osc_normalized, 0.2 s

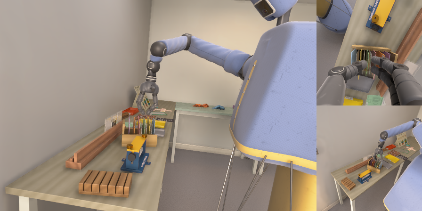R 636 -141 207, 8 4 -100, 87 48 9, 9, tips 0 -17 176, 15 15 178, -15 14 178. Camera 299 844 428, 25 -95 -17, -96 -27 9

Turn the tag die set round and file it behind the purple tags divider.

[0.056, 0.014, -0.002, -0.016, 0.009, 0.313, 0.43, 0.000, -0.106, 0.000, 0.000, 0.104, 0.000, 0.000, 0.105, 0.000]
